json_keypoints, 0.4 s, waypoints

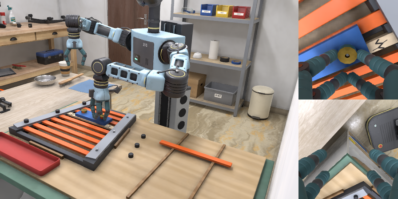R 400 -240 198, 0 0 -100, -94 34 0, 60, tips 19 -38 131, 19 38 131, -19 37 131, -19 -38 131. L 469 203 74, 9 0 -100, 5 100 0, 24, tips 19 19 132, 19 -22 132, -19 -7 128, -19 6 127. Base. Camera 903 1178 587, -54 -75 -38, -82 57 4
{"right": {"points": [400.0, -240.5, 318.1, 437.8, -253.9, 198.2, 362.7, -226.8, 198.1], "thumb": [18.8, -38.2, 131.5], "index": [18.6, 37.8, 130.9], "middle": [-18.6, 37.4, 131.4], "ring": [-18.6, -37.7, 131.3]}, "left": {"points": [458.3, 203.5, 193.2, 470.3, 225.1, 73.7, 468.3, 181.2, 73.6], "thumb": [18.8, 18.5, 131.7], "index": [18.6, -21.6, 131.8], "middle": [-18.6, -7.4, 128.2], "ring": [-18.6, 5.9, 127.5]}, "base": [0.0, 0.0, 0.000]}

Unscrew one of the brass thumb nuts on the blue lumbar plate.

{"right": {"thumb": [18.8, -38.4, 131.5], "index": [18.6, 37.6, 131.6], "middle": [-18.6, 37.8, 131.4], "ring": [-18.6, -38.0, 131.3]}, "left": {"points": [455.4, 198.3, 196.0, 484.3, 209.6, 76.5, 440.9, 171.0, 76.5], "thumb": [18.8, 25.6, 130.4], "index": [18.6, -26.9, 130.6], "middle": [-18.6, -23.7, 130.2], "ring": [-18.6, 22.8, 130.4]}, "base": [0.0, -0.1, 0.000]}
